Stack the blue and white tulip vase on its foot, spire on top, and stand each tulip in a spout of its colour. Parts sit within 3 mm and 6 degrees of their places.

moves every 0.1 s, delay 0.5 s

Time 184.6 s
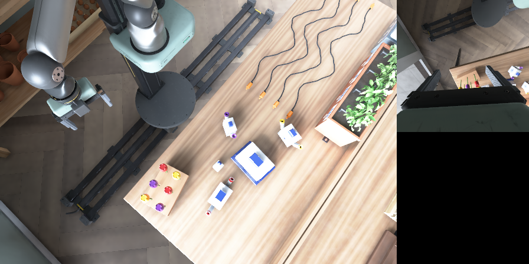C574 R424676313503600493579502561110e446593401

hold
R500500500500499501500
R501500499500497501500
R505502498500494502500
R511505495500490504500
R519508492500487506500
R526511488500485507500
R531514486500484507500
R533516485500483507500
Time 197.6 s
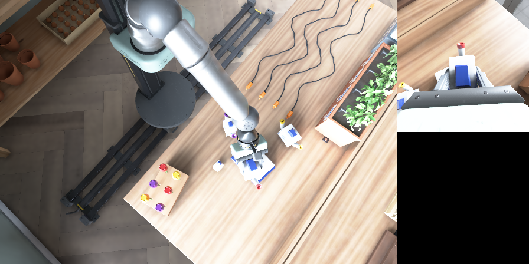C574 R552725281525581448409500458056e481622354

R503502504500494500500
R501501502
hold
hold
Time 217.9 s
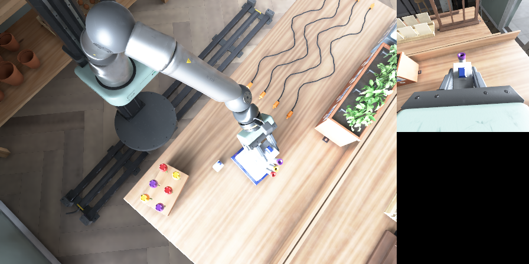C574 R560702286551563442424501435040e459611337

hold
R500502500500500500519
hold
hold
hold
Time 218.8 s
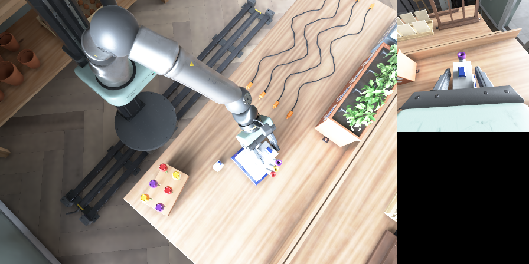C574 R560704286551563441424500435059e460612336

R490474505
R483471503501498499500
R474473498503496498500
R465476493504494497500
R459482491504493497500
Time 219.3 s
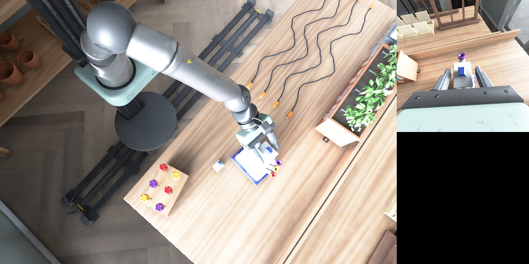C574 R559700287551563442424500435059e457609339

R455490490505493497500
R460497491504495497500e479490518
R471504494503496499500e495494519
R479509498502497500503e503497516
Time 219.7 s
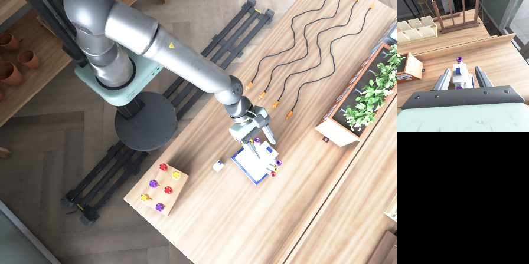C574 R548687287556564447428505431059e444600347

R480513498501498499500
R477518498500499499500
R478528500
R481536503499500501500
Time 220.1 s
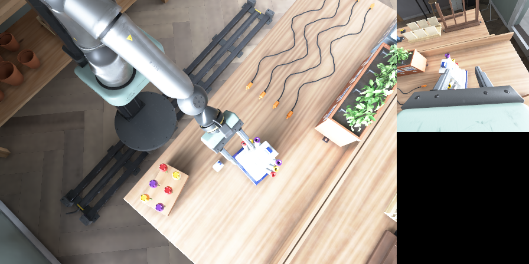C574 R531684283562564456435512425059e435596356

R484542506498501502500
R487546508497502502500
R490549509497503502500
R492549509497503503500e544518492
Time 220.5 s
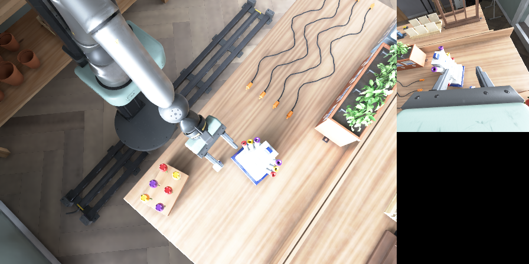C574 R521693283564564458436513424062e437596358

R495548510496503503500
R498548511496503503500
R499543509497503503500
R500535507498502502500
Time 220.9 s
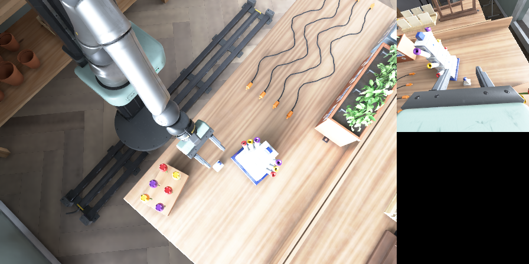C574 R515713287561564454434509425062e449600354

R501524505499501501500
R502515503
R501507501
hold
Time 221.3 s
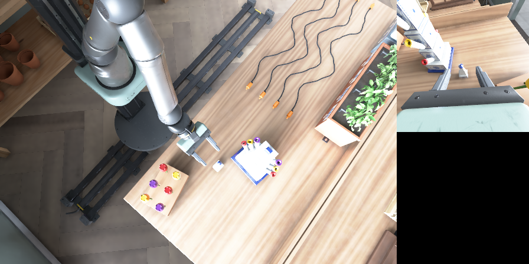C574 R514734291556564448431502428062e470611351

hold
hold
R503503498
R507509495500500501500
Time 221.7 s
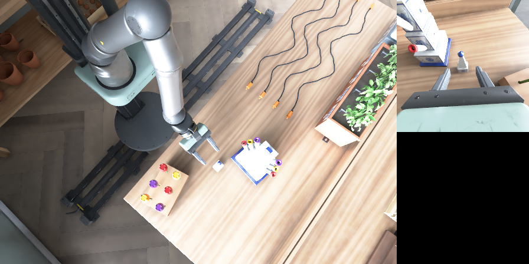C574 R514741293555564447430501428062e477617350

R511516490
R514521487
R514522487500499500500
R512519489
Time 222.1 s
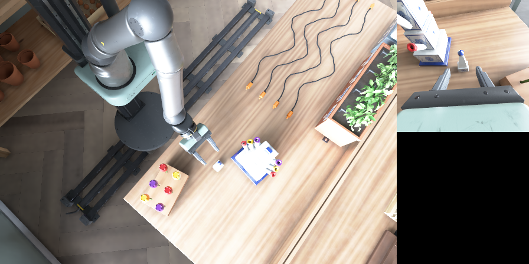C574 R515742292555564447430501428062e478618349

R509514491
R506511494
R504507496
R503504497
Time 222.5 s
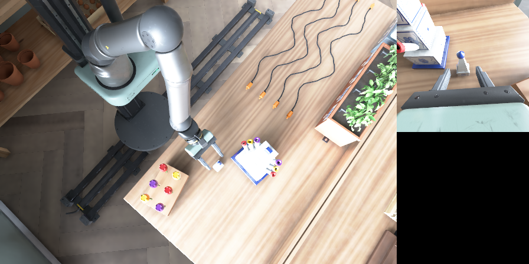C574 R520750287555565447431500428062e484626345

R501502499
hold
hold
R500500500500500500460
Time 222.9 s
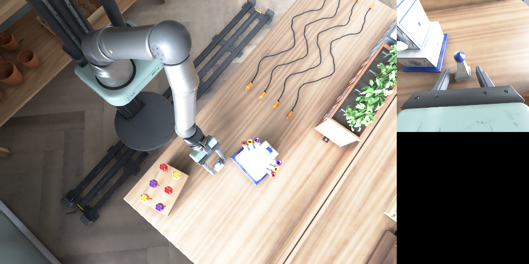C574 R524756284555565447431500428062e487631342

R500500500500500500460
R500500500500500500460
R500500500500500500490
R500500500500500500490
R500500500500500500490
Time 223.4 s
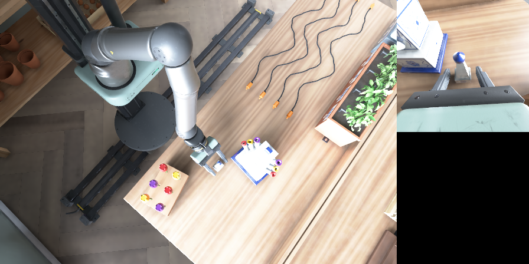C574 R524756284555565447431500428062e488632341

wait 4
R500495500
R500489500
R501484502499496500500
R503480504499492500500
R504474506499487499500
R504470507499483498500
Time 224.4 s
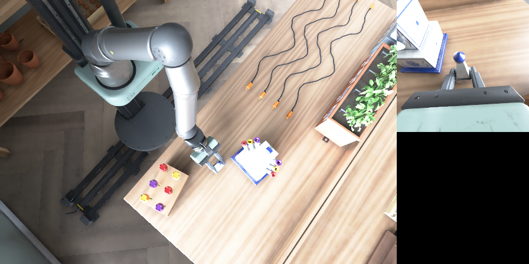C574 R524755284555565447431500428036e487631342

R504468507499482498500e471477496
R505465507499482499500
R506464506499482499500
R506463504499481499500
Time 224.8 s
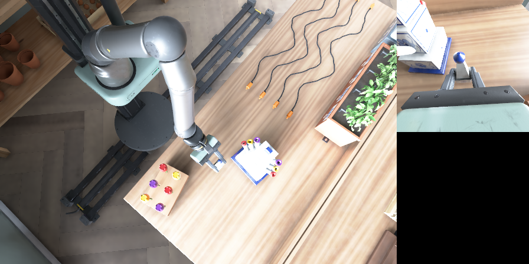C574 R525748285560564452437499422036e480623342

R506462504499481499500
R507461504499482499500
R509462503499482500500
R511462503499482500500
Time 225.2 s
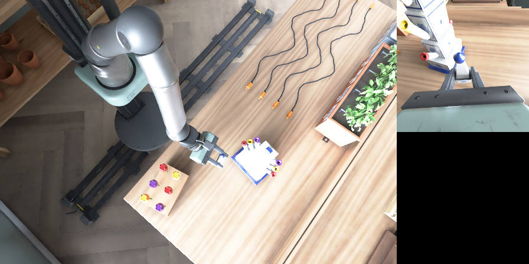C574 R527733288572562469461499408036e466613340

R513463502499482501500
R515465501499481501500
R518467501500481501500
R521470501500482501500
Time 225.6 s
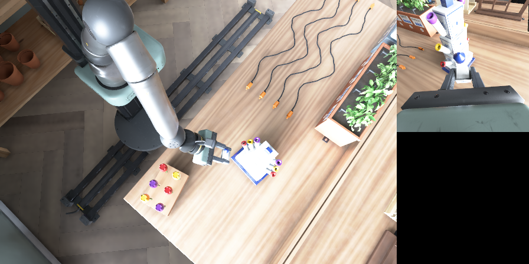C574 R530714290579561491491497400036e454607341

R525473501500482501500
R527478500501482502500
R529483500501482502500
R531487501501483502500
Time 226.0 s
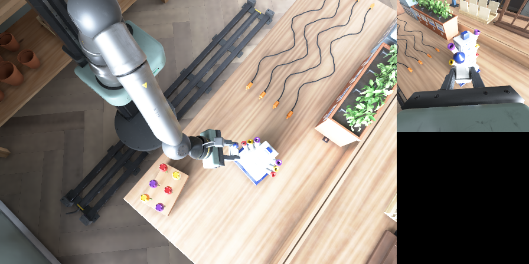C574 R536700290578562510516496401036e452605342

R529493502501485501500
R524497502501487501500
R516500502501491500500
R509502501500495500500
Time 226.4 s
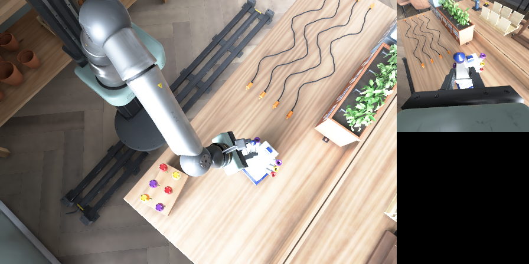C574 R549688290569564534546498411036e460612336

R504501501500498500500
R501500500
hold
hold
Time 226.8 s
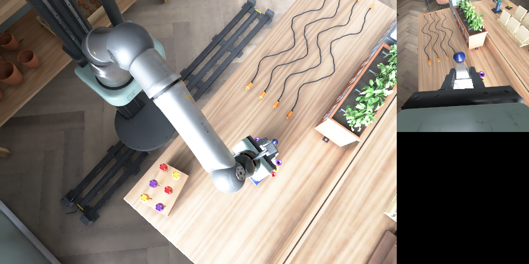C574 R559686291559565547562500422036e469622329

R499503500500500499500
R499507500500499498500
R499509499
R499510499
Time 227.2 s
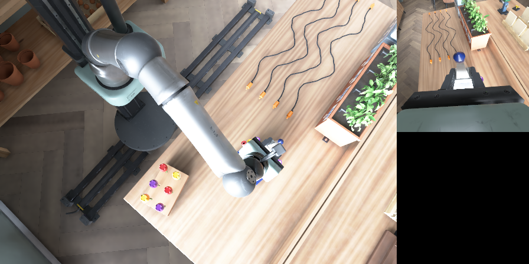C574 R560687291558565549564501423036e470624329

R499510500
R500509500
R500508500
R500507500
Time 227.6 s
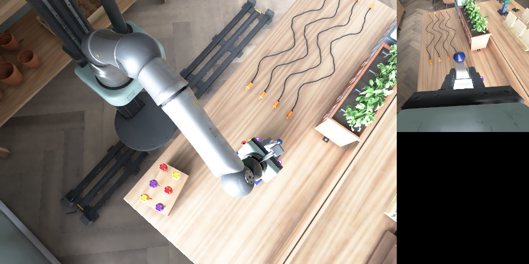C574 R560689291559564550565500424036e470624328

hold
hold
R500501500500500500514
hold
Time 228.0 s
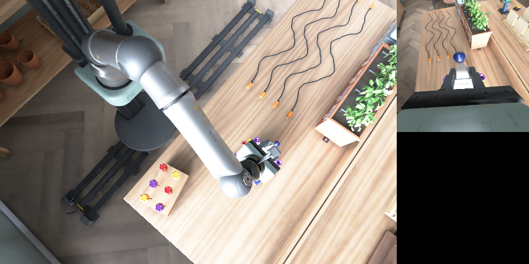C574 R560693291559564550565499424036e471625327

hold
hold
hold
R497496497
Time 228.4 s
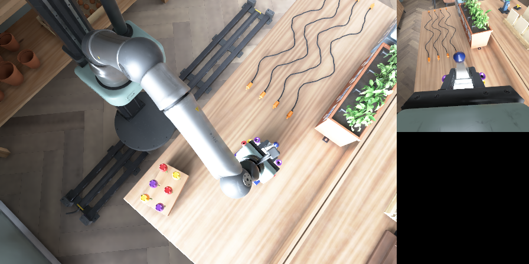C574 R560694291559564550565499424036e471626327

R493492494
R488488490
R485486488
R483489490500502500500
R480495493501505500500
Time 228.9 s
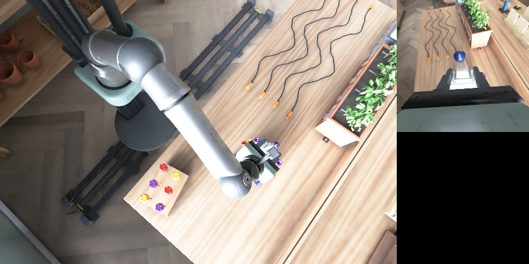C574 R560694291559564550565500424050e471625327

R471502496501508500500
R462506496500510500500
R455507495500512500500
R451509495501513500500
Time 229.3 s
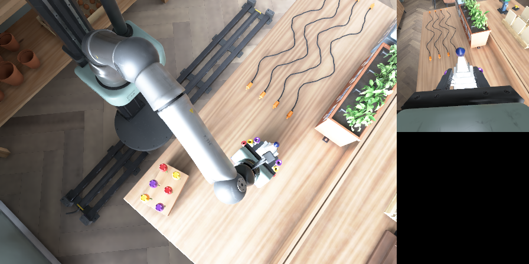C574 R554689286559564549565499424050e467623327

R450508495501514500500
R450507495500514501500
R450508495500513501500
R450509495500513500480
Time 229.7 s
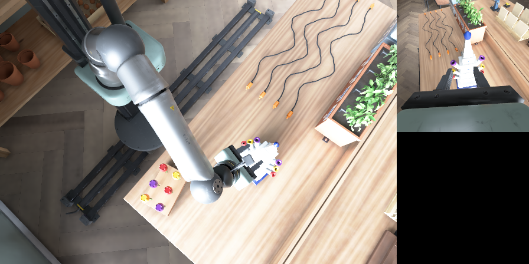C574 R540690284565563541554500416050e458613331

R450509495501513500500
R449508494501513501500
R450510494500513501500
R450511494500513501500
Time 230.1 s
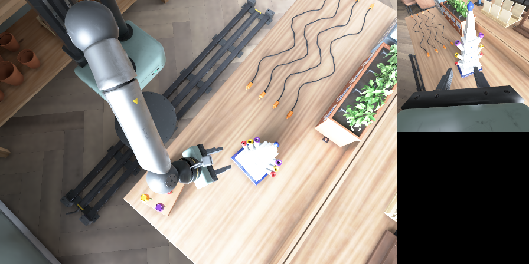C574 R514694282573563525532501405050e446605337

R450513493500514501500
R451515493500513501500
R452518492500513501500
R454522491500514501500
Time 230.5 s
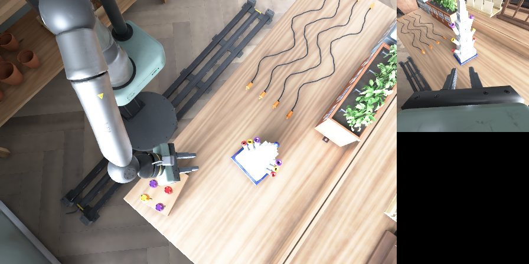C574 R492698280577563510511501401030e437601341

R458528490500514500500
R463533489499513500500
R475535488499511501500
R488533490500509501500
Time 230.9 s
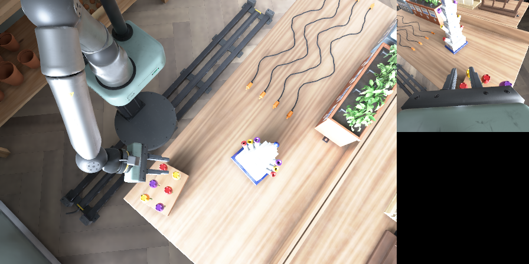C574 R472704277577564496493501400030e431600341

R499524493500506501500
R504514495
R504506498500501500500
hold
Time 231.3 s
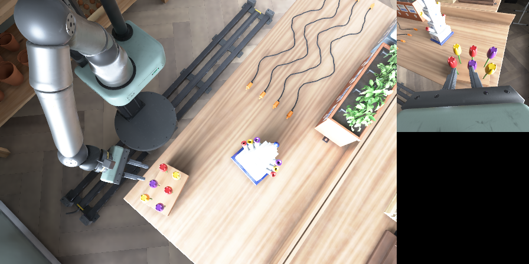C574 R454719272574564478471500404030e429605330

hold
R504502499
R508506497501501499500
R514511494
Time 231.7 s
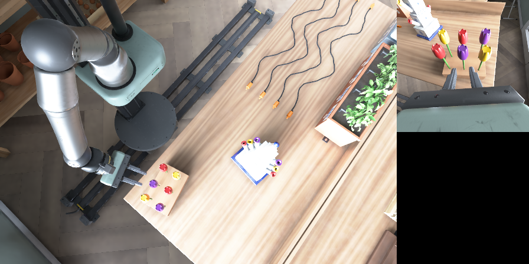C574 R454726270572564474466500406030e431609324

R518515492
R518516493
R515514495
R512510496
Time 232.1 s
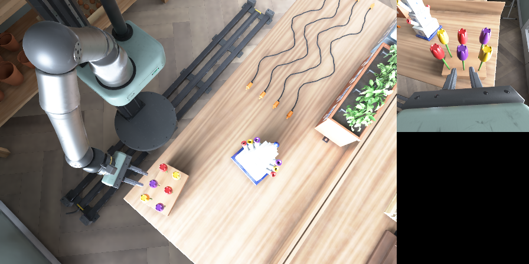C574 R455727269572564474465501406030e432610323

R509508497
R506505498
R504503498
hold
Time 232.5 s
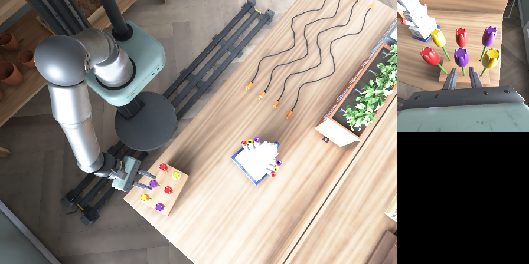C574 R462733266572564474465502406030e436615318

hold
R500500501500500499470
hold
R500500500
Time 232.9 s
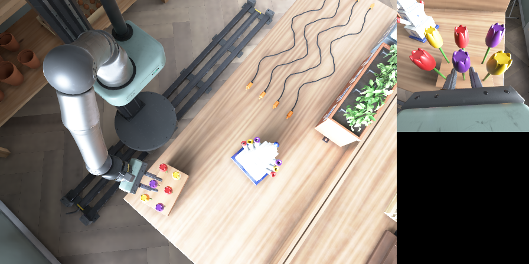C574 R466736265572564474465501406030e438617316

hold
R500499500
R500495500
R500489500
